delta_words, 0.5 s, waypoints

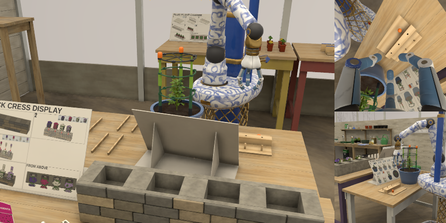R 381 493 1489, -1 100 1, -11 1 -99, 46, tips 0 -31 146, 27 15 146, -27 15 147. Base. Camera 769, 0 39 92, 100 0 0

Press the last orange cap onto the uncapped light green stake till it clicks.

R right 64 down 177 near 24 tipnear 1 cw 8 tipright 1 open 1t500500500i500500500m500500499
